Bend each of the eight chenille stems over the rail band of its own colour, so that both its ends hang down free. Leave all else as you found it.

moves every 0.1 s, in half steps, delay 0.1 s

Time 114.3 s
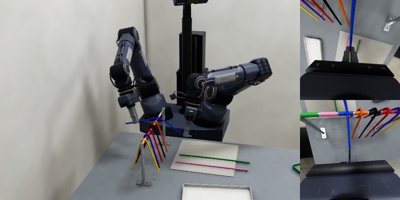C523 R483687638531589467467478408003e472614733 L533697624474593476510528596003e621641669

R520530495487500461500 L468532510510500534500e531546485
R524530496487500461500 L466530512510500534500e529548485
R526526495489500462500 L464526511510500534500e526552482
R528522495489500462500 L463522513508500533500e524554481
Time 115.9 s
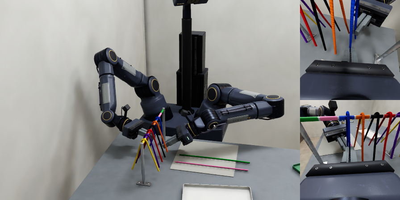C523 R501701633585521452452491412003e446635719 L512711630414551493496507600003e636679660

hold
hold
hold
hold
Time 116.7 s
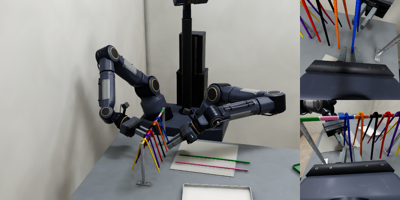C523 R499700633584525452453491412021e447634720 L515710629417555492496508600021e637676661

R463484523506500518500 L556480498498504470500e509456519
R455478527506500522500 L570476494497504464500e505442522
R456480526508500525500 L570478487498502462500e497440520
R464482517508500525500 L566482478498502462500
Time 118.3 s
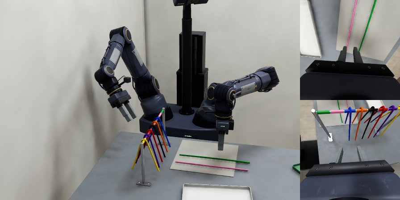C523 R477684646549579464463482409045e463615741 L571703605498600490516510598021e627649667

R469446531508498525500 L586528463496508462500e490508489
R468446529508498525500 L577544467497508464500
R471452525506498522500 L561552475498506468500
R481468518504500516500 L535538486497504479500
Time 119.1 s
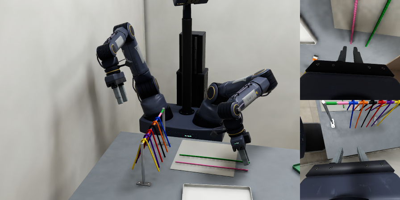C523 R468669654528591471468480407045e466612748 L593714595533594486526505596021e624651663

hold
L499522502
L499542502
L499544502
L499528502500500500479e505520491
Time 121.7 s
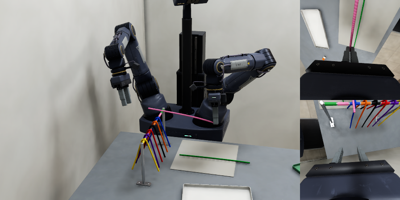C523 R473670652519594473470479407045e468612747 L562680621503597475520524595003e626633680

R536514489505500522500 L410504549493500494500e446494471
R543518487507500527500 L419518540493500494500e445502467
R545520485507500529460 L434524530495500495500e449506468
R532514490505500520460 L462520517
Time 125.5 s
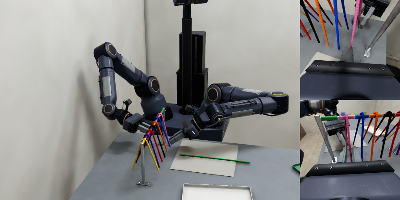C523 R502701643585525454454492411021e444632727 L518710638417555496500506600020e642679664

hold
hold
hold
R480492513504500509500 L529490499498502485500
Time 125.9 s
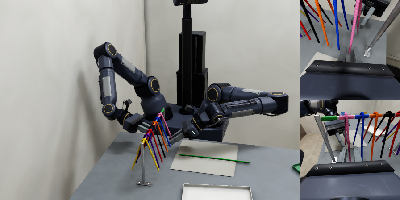C523 R502701643585525454454492411021e444632727 L518710638417556497500506600021e642679664

R458484524507498519500 L561480498496504470500
R451476528508498525500 L576474493495506464500e509438527
R457480522510500525500 L571478488498504462500e501446521
R464482517510500523500 L569482481498504462500e494450515
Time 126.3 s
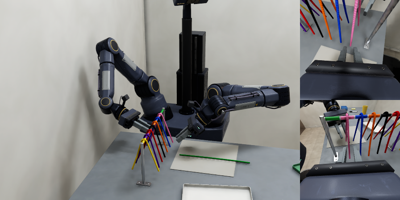C523 R495698647582536456456490411021e447626733 L528707638427568497504509600021e644670668

R471484515510498523500 L568482477496504462500e489452511
R476486512512498524500 L567484472498504462500
R481486509512500524524 L568486470498504462500
R483484508512500526500 L572488470496506462500
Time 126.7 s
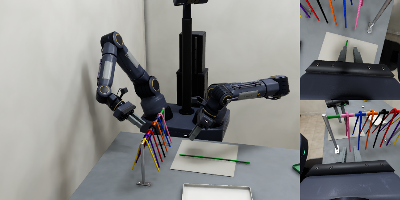C523 R489695649575553460458490410021e452621738 L542704632448585497509509599021e642660671

R483482510512500526500 L574490470496506462500e480464505
R482478512510498523500 L579494467496506462500e481474501
R480474513510498525500 L583496466496506462500e483478502
R477470517508498525500 L588500465496506462500e487480503
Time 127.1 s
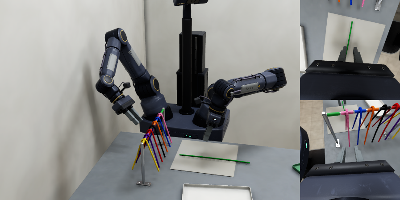C523 R485691651564568465460491409035e457617742 L557702625472596496515509598021e638652673

R477464523508498525500 L589504468496506462500e487482501
R474454528505498526500 L592508466496506462500e491486502
R471448530503498528500 L594510467495508464500e493490502
R469444531501496527500 L591518468495508464500e494496498
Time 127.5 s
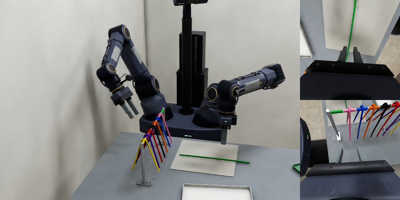C523 R480684655551581470463489408045e461614748 L576703618498600494522507597021e636648674

R468444533503496526500 L587528469495508464500e493502494
R467446531503498526500 L576542473495508464500e493508488
R471452525502500523500 L560550479496506468500e494514484
R483470516502500515500 L534534488497504481500
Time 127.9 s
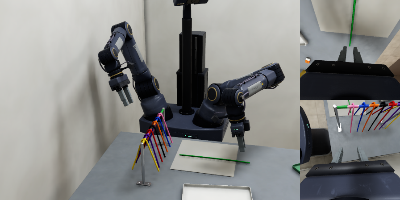C523 R473672662535590472468484407045e464612755 L594709611524597490529503596021e635648673

L513514497498502491500
hold
R499500502
L498502501
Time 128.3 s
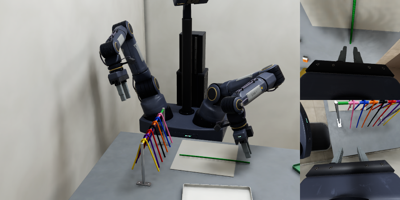C523 R471669663528592473469482407045e464612757 L599714609532594488531501595021e635649672

L498522501
R499500502 L499540502
L499540502
L499528502500500500479
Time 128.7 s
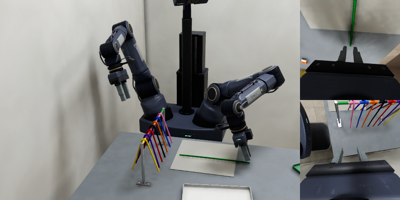C523 R471669663529592473469483407045e464612757 L599718609532594488531501595021e635651671

L499516502
L499506502
hold
hold
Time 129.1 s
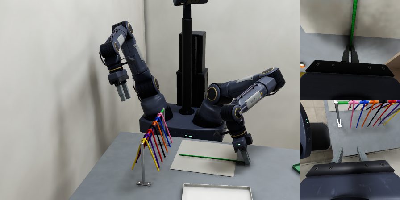C523 R471669663529592473469483407045e464612757 L599722609532594488531501595003e635652670

hold
hold
L495464511499498512500e516492519
L489430520498498524500e527476540
L482406530496498530500e527462555
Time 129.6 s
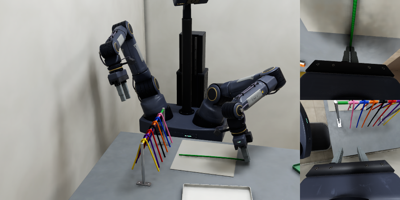C523 R471669663529592473469483407045e464612757 L598718610527595488530503595003e636652671

L474400536494496530500e520456557
L463398544495496528500e512456557
R502500501 L457404546496496524500e505458551
R506502500501500504500 L441412551495496519500e494460540
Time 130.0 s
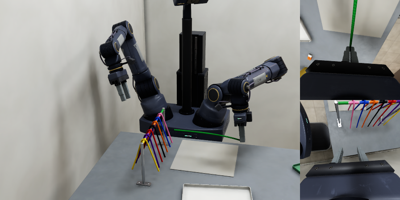C523 R471669663529592473469483407045e464612757 L592698618508599485526513596003e641643683

R511502499500500506500 L428424551493496512500e483462526
R515504498502500509500 L414442552492496506500e470464511
R518504496502500509500 L404454549493496502500e460468495
R520508493503498511500 L399470545494498498500e449472480
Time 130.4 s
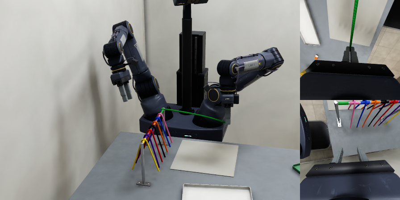C523 R474670663524594474470482406045e465612756 L576684628501598480522520596003e638635690

R522510494505500514500 L399482544495498495500e444480471
R531510492506500518500 L400492542493498494500e438486461
R538514489506500522500 L405500539494500492500e435494456
R543518487507500527500 L419514532496500493500e438502452
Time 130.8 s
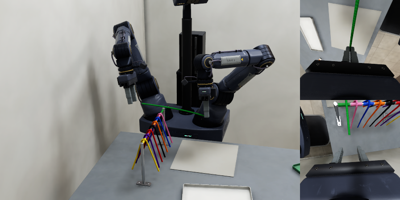C523 R479672660514597478472482406045e466612752 L556681637505597476521523595003e626630684

R545520485507500529460 L433522526498500493500e443508456
R534512490505500522460 L459520516497500495500
R515504498501500511460 L486510507
hold
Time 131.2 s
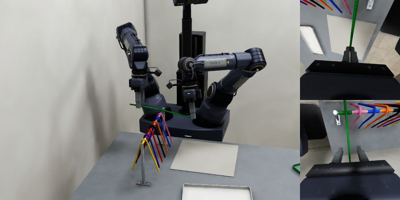C523 R487675658497598482475482405041e470612745 L544685641510596474523524594003e614631676

R501500502500500500466
hold
hold
hold
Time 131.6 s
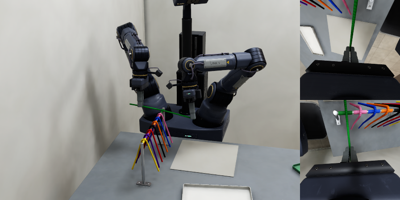C523 R487675658497598482475482405004e471612744 L544685641509596473523524594003e615631676

hold
hold
hold
R501516502496500484500 L495518503505500514500
R501532502491500471500 L489536503509500527500
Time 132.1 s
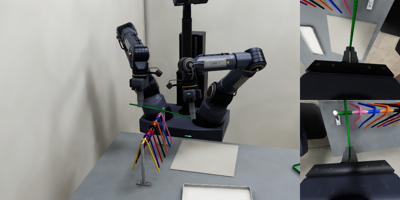C523 R487676658498598482475482405003e471612744 L544685641509596474523524594003e615631676

R501540502489500462500 L484546506509500536500e550526499
R504540499488500460500 L481544507509500536500e549530496
R509540498488500460500 L479542509509500536500e547536494
R511538499487500461500 L477538508509500536500
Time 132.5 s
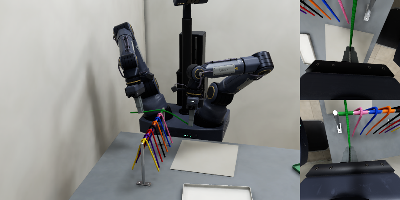C523 R488684657524594475470482406003e466612748 L541694642486597481517522596003e623635676

R515534498489500462500 L475536510510500534500
R519534497489500462500 L473534509510500534500
R522532495489500462500 L468532510510500534500
R524528496489500462500 L468528512509500536500e534556482
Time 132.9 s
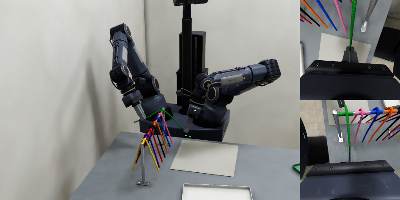C523 R491692656547582468465484408003e462614748 L535702644463592487512518598003e631643674

R526526495488500460500 L466528512509500536500e532564480
R528524495487500461500 L464524511509500536500e528564481
R528520495489500462500 L461520513510500534500e522560481
R531516494489500462500 L461516513510500534500e517560482
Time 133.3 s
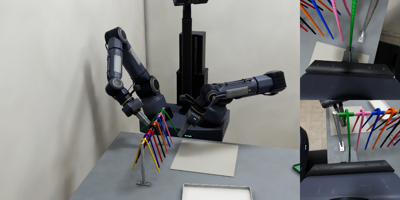C523 R496697655568563462461487409003e456617744 L528708646441580494508514599003e638655670

R531514492488500460500 L461514513510500534500e515566481
R533512492487500461500 L461512513508500533500e513568483
R533508492487500461500 L459508514508500533500e509570482
R535504493489500462500 L459504514510500534500
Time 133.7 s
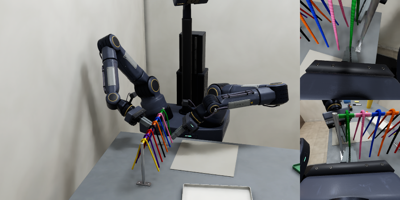C523 R503701653582539458458491410003e448624737 L520711648423564498505509600003e641668667

R533502492489500462500 L459502514509500536500
R528498495490500466500 L470500511507500529500
R497496503496500491500 L515496498501500504500
R468494512504500518518 L559492487494500482518e529478531
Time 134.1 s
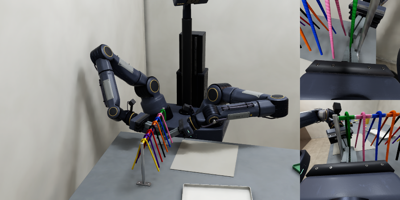C523 R509701651588515456456495410003e439635729 L513711650412547502504503600003e642682664

R468494512506500522500 L554490490493500480500e522476525
L524496496e508492508
Le497502497
hold
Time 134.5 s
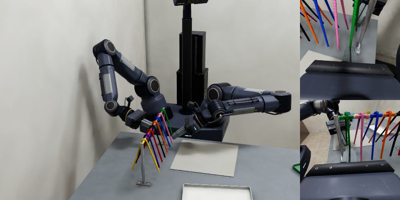C523 R504700653586526456456493410009e442630733 L521710648417556500504506600008e646679668

hold
hold
hold
hold
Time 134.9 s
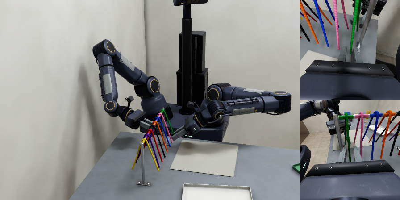C523 R504700653586526456457493410021e442630733 L521710648417556500504506600021e646679668

hold
R474488518500500508500 L529486501497502495500
R448474534499498518500 L557470503493504488500
R439466542499498529500 L569458506486504482500
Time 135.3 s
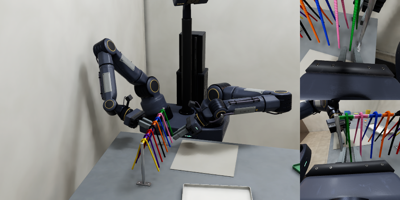C523 R500699655585529456457491410021e442629735 L525709648418558500505507600021e647679669

R446466539499500533540 L562454508483504477540
R453468537499500535540 L558452509482504474540e514442541
R457468536499498535540 L556450509482506473540e509444537
R462470533499498535540 L552452508482506473540e501446533
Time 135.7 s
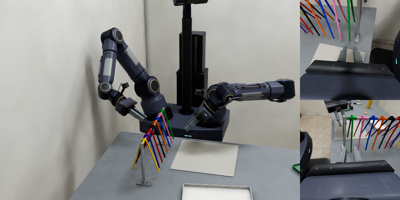C523 R490692663576548456461481410022e451619749 L538699649429570495510518598021e652668679

R467470531499500535540 L545452508482506473540e498444532
R469470531500500537536 L543452509481506472540e494444531
R469470529500498537500 L541450511481506472529e492446531
R472472528499498535500 L539452510481506472500e488450530
